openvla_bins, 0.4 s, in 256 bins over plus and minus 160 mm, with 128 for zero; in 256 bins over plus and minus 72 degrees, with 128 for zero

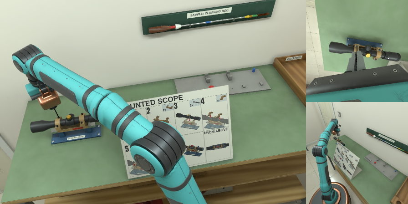R -409 10 1037, 7 69 72, 85 -42 32, 4. Base. Camera 1757, -7 -69 -72

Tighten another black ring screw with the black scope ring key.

128 132 131 128 127 128 10 128 128 128
